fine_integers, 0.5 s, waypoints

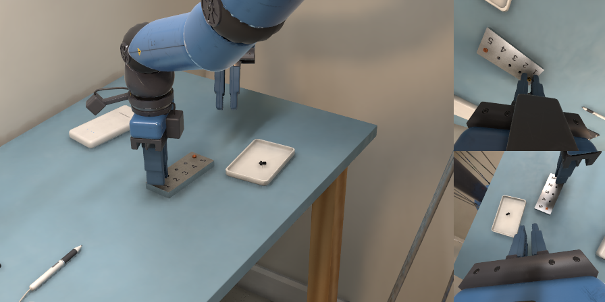R 532 -193 85, -29 50 -82, 87 50 0, 14. L 551 -13 29, 0 0 -100, -40 92 0, 11. Camera -119 785 704, 47 -71 -52, -84 -55 -2
53209,-19277,8474,-12965,-22364,-4050,1379,55134,-1283,2897,6335,-30754,10,1108

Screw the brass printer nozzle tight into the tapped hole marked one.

53243,-19289,8458,-12964,-22361,-4047,1379,55173,-1260,2846,10887,-29469,100,1402
